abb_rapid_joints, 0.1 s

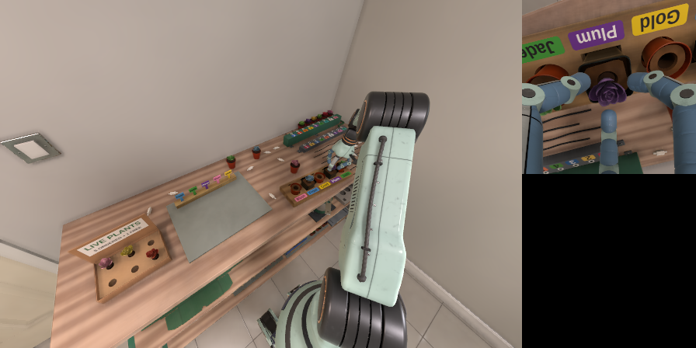R joints 55 43 77 16 57 -108, 363 -472 945, 11 7 -99, 71 69 13, 43, tips 0 -29 147, 25 15 146, -26 15 147. Torso joints 283. Base. Head -33 46. Camera 39 165 1534, 58 -38 -72, -55 -84 0
MoveAbsJ [54.7,42.7,77.1,16.5,56.7,-107.8], vmax, fine, tool0;
g_MoveTo 43.0;
Set_thumb [0.0,-29.4,146.8];
Set_index [25.4,14.7,146.5];
Set_middle [-25.8,14.7,146.9];
Set_torso [282.8];
Set_base [0.0,0.0,0.0];
Set_head [-33.3,46.2];

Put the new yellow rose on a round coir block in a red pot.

MoveAbsJ [54.0,39.4,79.1,16.2,57.7,-106.2], vmax, fine, tool0;
g_MoveTo 43.3;
Set_thumb [0.0,-29.5,146.8];
Set_index [25.5,14.4,146.6];
Set_middle [-26.2,14.8,147.0];
Set_base [-0.1,0.0,0.0];
